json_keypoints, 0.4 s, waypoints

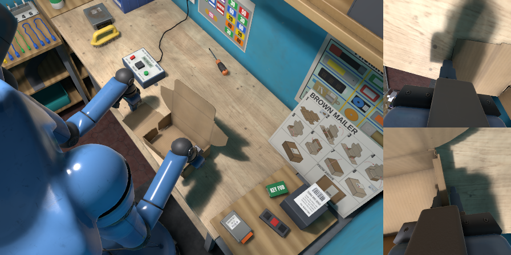R 458 -161 22, 32 -11 -94, -5 -99 10, 18. L 470 251 14, 0 1 -100, -5 -100 -1, 0. Base. Camera 55 -467 1188, 38 33 -87, 66 -75 0
{"right": {"points": [420.3, -147.0, 135.1, 459.2, -142.1, 20.1, 457.3, -179.5, 24.0]}, "left": {"points": [470.3, 249.2, 133.6, 469.9, 241.0, 13.4, 470.9, 261.0, 13.7]}, "base": [0.0, 0.0, 0.000]}

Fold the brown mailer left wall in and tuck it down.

{"right": {"points": [418.7, -143.0, 129.2, 459.4, -145.8, 15.2, 457.8, -177.2, 19.9]}, "left": {"points": [471.4, 271.2, 139.4, 469.8, 237.1, 23.9, 470.7, 257.0, 19.8]}, "base": [0.2, -0.1, 0.000]}
